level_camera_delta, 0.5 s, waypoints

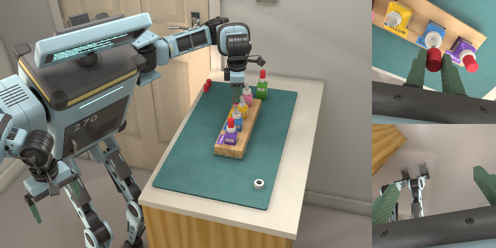R -408 880 820, 0 100 0, -73 0 -68, 110. L 128 880 1309, 0 100 0, -7 0 -100, 22. Base. Camera 1074, -4 60 80, 100 6 0

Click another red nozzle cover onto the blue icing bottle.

R500500500 L499532500500500500494 B500500500
